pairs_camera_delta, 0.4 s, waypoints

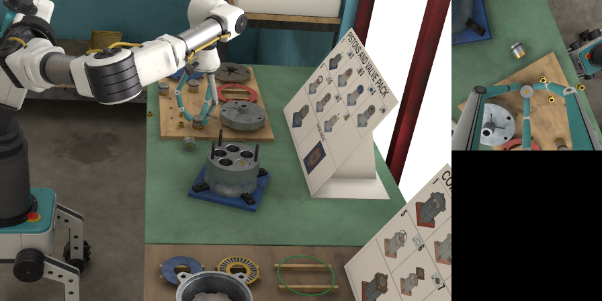R -71 -88 1761, -9 84 53, -59 -47 65, 33, tips 0 -24 199, 20 11 200, -19 11 200. Base. Camera 908, 9 -84 -53

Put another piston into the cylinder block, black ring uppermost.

position x=+0 y=+0 z=+0 grip=-20 thumb thumb_x=+0 thumb_y=+7 thumb_z=-2 index index_x=-10 index_y=-5 index_z=-2 middle middle_x=+10 middle_y=-5 middle_z=-2 | base forward=+0 left=+0 turn_left=+0.0
